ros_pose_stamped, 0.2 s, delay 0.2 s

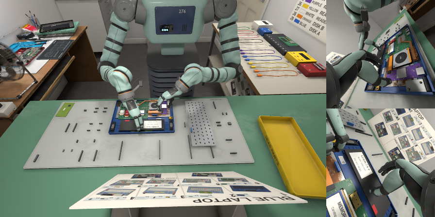R 515 -173 46, 4 1 -100, 91 41 4, 49, tips 13 8 104, 18 69 105, 3 70 105. L 424 -58 44, 14 -24 -96, -49 83 -27, 44, tips 13 -11 104, 18 -68 105, 3 -68 105. Base. Camera 928 -59 581, -68 -1 -73, 1 100 -1
right_pose: {position: {x: 0.5147, y: -0.1734, z: 0.0462}, orientation: {x: 0.541, y: 0.841, z: 0.015, w: 0.012}}
right_gripper: {position: 0.0487}
right_thumb: {thumb_x: 0.0128, thumb_y: 0.0084, thumb_z: 0.1043}
right_index: {index_x: 0.0178, index_y: 0.0691, index_z: 0.1050}
right_middle: {middle_x: 0.0032, middle_y: 0.0704, middle_z: 0.1052}
left_pose: {position: {x: 0.4239, y: -0.0575, z: 0.0444}, orientation: {x: -0.263, y: 0.955, z: -0.134, w: 0.037}}
left_gripper: {position: 0.0442}
left_thumb: {thumb_x: 0.0126, thumb_y: -0.0108, thumb_z: 0.1044}
left_index: {index_x: 0.0177, index_y: -0.0676, index_z: 0.1053}
left_middle: {middle_x: 0.0035, middle_y: -0.0676, middle_z: 0.1051}
base: {forward: 0.0000, left: 0.0000, turn_left: 0.000}

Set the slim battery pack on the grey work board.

right_pose: {position: {x: 0.5186, y: -0.2164, z: 0.0498}, orientation: {x: 0.350, y: 0.934, z: 0.071, w: 0.027}}
right_gripper: {position: 0.0396}
right_thumb: {thumb_x: 0.0128, thumb_y: 0.0153, thumb_z: 0.1047}
right_index: {index_x: 0.0178, index_y: 0.0643, index_z: 0.1054}
right_middle: {middle_x: 0.0032, middle_y: 0.0664, middle_z: 0.1052}
left_pose: {position: {x: 0.5033, y: -0.0686, z: 0.0505}, orientation: {x: -0.263, y: 0.959, z: -0.105, w: 0.028}}
left_gripper: {position: 0.0445}
left_thumb: {thumb_x: 0.0126, thumb_y: -0.0111, thumb_z: 0.1044}
left_index: {index_x: 0.0177, index_y: -0.0673, index_z: 0.1057}
left_middle: {middle_x: 0.0035, middle_y: -0.0674, middle_z: 0.1052}
